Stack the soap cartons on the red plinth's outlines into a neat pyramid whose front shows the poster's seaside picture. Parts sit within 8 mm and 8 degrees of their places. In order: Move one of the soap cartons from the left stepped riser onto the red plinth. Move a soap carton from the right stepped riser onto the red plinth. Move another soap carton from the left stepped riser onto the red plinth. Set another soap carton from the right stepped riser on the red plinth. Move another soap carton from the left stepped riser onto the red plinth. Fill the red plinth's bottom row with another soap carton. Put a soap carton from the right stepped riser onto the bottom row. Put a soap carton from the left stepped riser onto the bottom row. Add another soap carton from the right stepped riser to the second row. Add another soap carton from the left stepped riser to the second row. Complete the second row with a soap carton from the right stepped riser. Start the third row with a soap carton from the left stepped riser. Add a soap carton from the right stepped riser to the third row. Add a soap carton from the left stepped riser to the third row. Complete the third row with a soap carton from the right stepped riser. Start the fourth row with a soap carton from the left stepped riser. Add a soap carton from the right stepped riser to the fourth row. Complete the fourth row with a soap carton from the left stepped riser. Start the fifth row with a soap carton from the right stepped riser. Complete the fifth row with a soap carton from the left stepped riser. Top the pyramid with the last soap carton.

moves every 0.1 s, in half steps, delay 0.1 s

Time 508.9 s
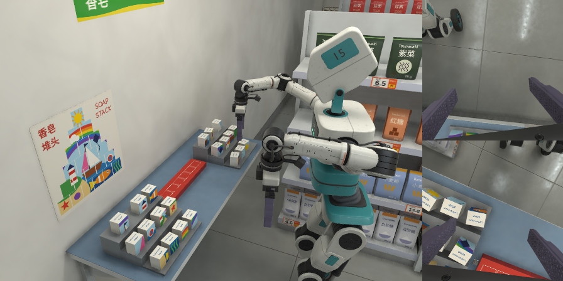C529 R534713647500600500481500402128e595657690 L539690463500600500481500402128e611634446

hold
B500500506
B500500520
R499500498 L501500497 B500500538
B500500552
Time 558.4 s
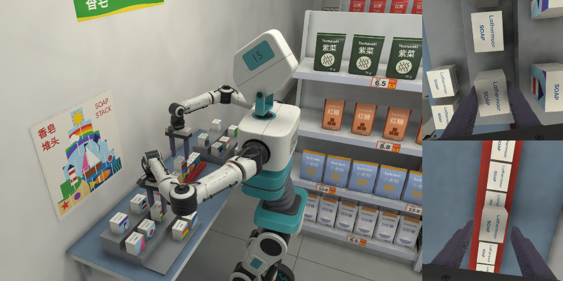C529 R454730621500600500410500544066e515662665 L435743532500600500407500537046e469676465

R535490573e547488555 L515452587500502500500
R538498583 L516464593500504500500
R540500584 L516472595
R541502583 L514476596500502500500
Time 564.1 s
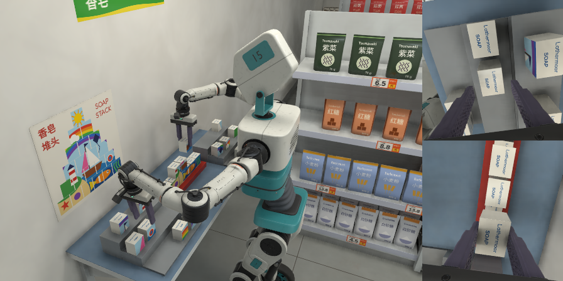C529 R460720633500600500410500543046e523657674 L424737509508598516410500543066e479675454

hold
hold
R500546500 L501530502
R500590500 L502560503
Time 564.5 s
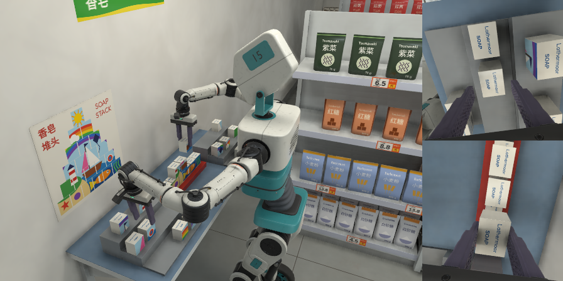C529 R460721633500600500410500543046e523657674 L424737509507598516410500543066e480675454

R501592502500502500500 L501562502
R500568500e501524504 L501546502
R500544500 L500528500
R500526500 L500516500
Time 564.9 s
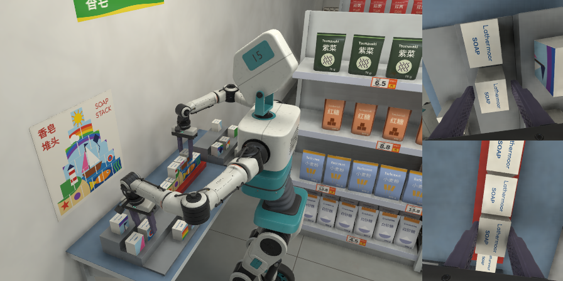C529 R460739633500600500410500544046e523665675 L425750510508598515410501543066e479677454

L500508500
R500502500
hold
R500502500500500500520 L500498500500500500474
hold
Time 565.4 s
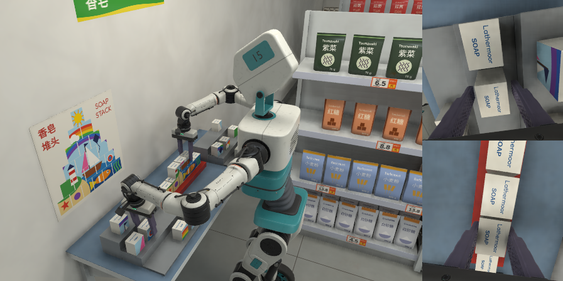C529 R460741633500600500410500544046e522666675 L425751510508599515410500543066e479678454

hold
hold
hold
hold
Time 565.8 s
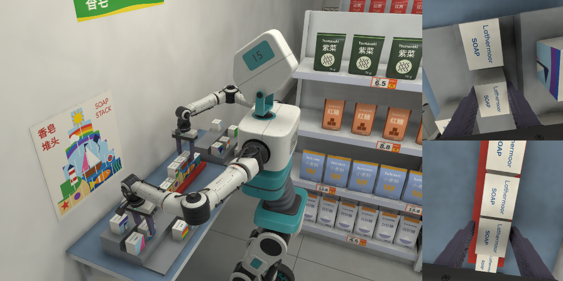C529 R460742633500600500410500544066e522666675 L425751510508598515410500543046e479678454

R500496500 L500496500501500502493
R500478500 L501478504500500500504
R502456503 L503454515500500500500e497486499
R508440512 L512446540
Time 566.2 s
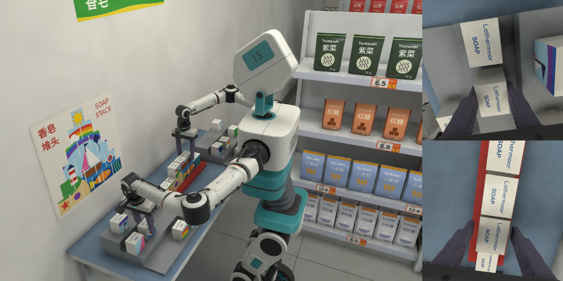C529 R460739633500600500410500544066e522666675 L425748510508598516410500543046e480677454

R517438522 L522448565
R532456544498500501500 L528458585
R544478559496502501500 L528464596
R551494569496502501500 L531468600
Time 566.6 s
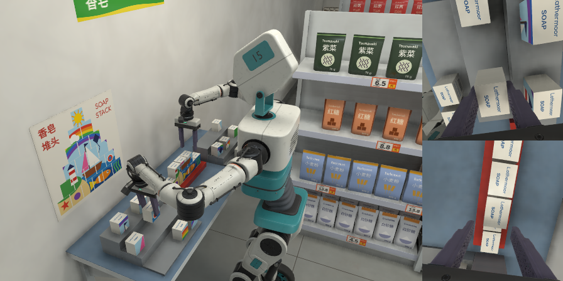C529 R465727640499600499410500544066e528660679 L430737526507599515410500543046e475676458

R556502573496502501500 L531470600
R556504573 L531470600e456490556
R555504574498502501500 L531468600e456484563
R555504574497502502500 L532470599
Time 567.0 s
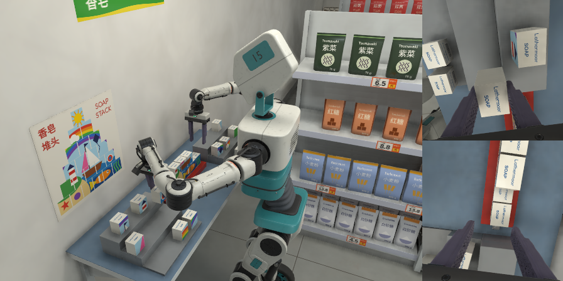C529 R477728657498600496411500546066e544662691 L436731548507599515410500543046e466675469

R556506573496502501500 L531470597
R556506573497502499500 L530470598
R555504574497504499500e574504518 L529470601
R554504574496504501500 L531472600
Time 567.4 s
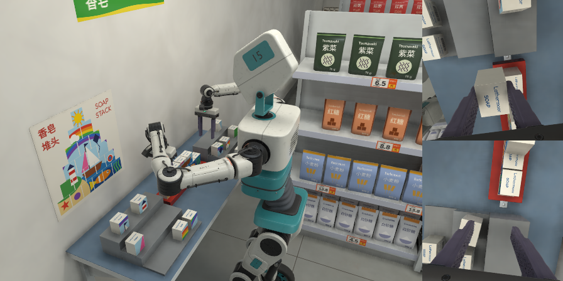C529 R490729673496600494412500547066e562665698 L443724570508599515410500543046e457672486

R556504573 L531474600e481478587
R557504575498502501500 L531482600
R555504574498502501500 L532490601
R554504574497502502500e559504499 L532496601
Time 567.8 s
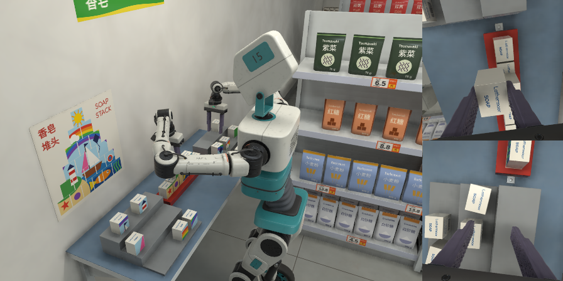C529 R502729690495599491413500549066e578668701 L450720592508599515410501543046e452668506

R555504574497502502500 L532500601
R554504574498502501500 L531502604
R554506574497502499500 L531502604
R555506574498502501500 L531500604
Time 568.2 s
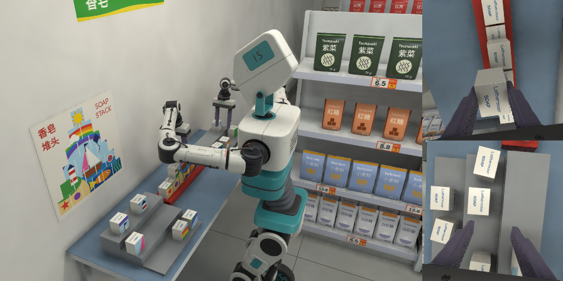C529 R514730706493599488414500550066e591669700 L457720615508599515410501544046e453667528

R556504573498504501500 L530500603
R555504571498504501500 L532500601e546488597
R550504568497502502500 L528500596e552488588
R539504551 L522500577
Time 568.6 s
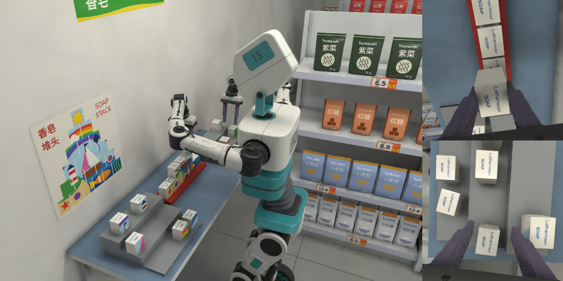C529 R526731722491599486415500552066e598671699 L464720638508599515410501544046e461665551

R524502532 L514500553
R510500515 L505498526
hold
hold
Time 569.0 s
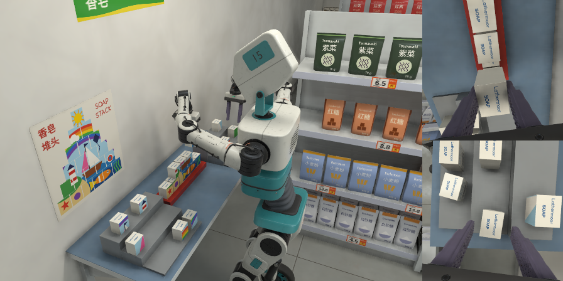C529 R530732729491598485415500552066e600671698 L467720647507599515410500543046e470665563

hold
R500500500 L500500500
R500516500 L500526500
R502546499 L500570500
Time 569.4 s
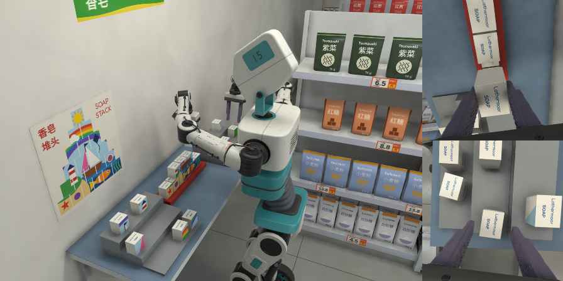C529 R530732729491599486415500552066e600671698 L467720647507598516410500543046e469665563

R502560499 L500592500
R500554500500502500500 L501582502
R500538500 L500556500e498522497
R500522500 L500534500
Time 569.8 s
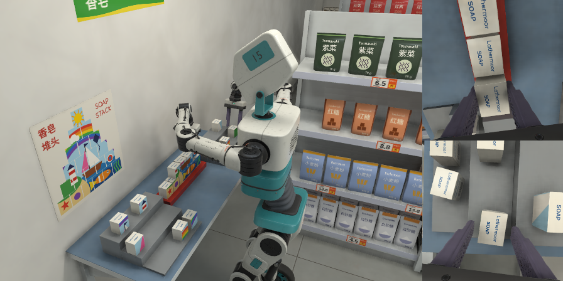C529 R531744729491599485415500553066e600673698 L467738648508599515410500543046e468674562

R500512500 L499516498
R500504500 L500506500
hold
hold
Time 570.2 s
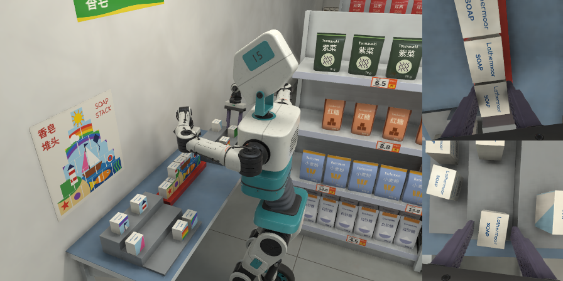C529 R531746728491599486415500553066e600673698 L467741648508599515410500543046e468676562

R500500500500500500474 L500502500500502500520
hold
hold
hold
hold
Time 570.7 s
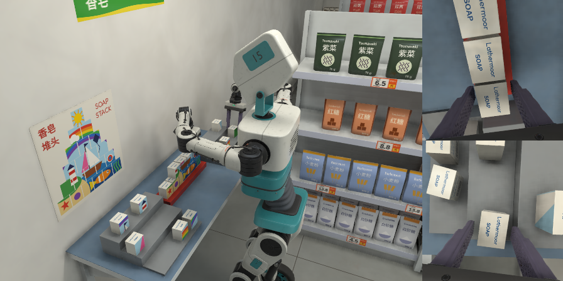C529 R531746728491599486415500553066e600673698 L467742648508599515410500544066e469676562

hold
hold
hold
R499486498500500500493 L500486500
R497462495500500500504 L499460498
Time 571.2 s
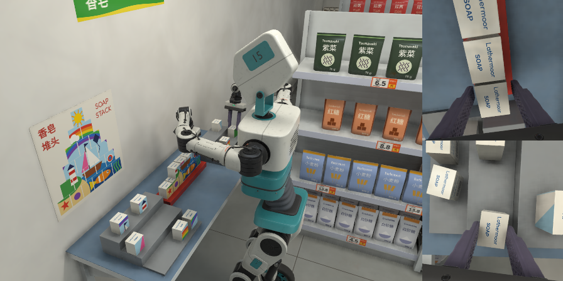C529 R531746728491599486415500553046e600673698 L467742648508599515410500544066e469676562

R487444480 L497440488
R472436458 L490432471
R458436441500498500500 L480446446498500501500
R450442430 L472470418e453480423
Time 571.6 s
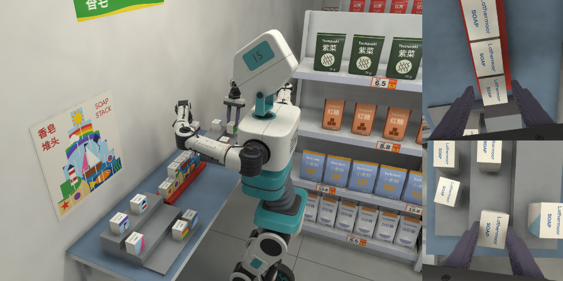C529 R528736724491599486415500553046e600672698 L466730645508599515410500544066e466671559

R449450424497498499500e472482504 L469490403497500499500
R447456420497498499500e470482506 L467500397496500501500
R444466417498498501500e461486507 L467504397496500501500
R443476415e460484505 L466504395496500501500
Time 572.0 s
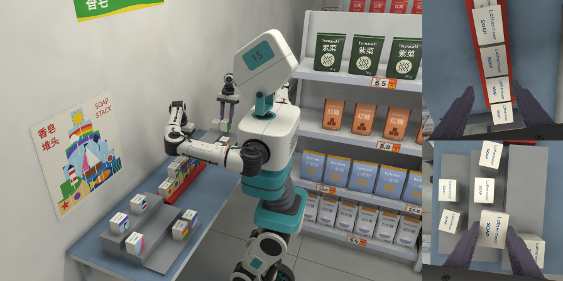C529 R516724707491599485414500552046e594669699 L459726625506599514410499544066e456668540

R442480414500498500500e453484505 L466502395496500501500
R441482412500496500500e445484503 L467502397496500501500
R441486412 L467502397494500499500
R442484414498498501500 L467502397494500499500
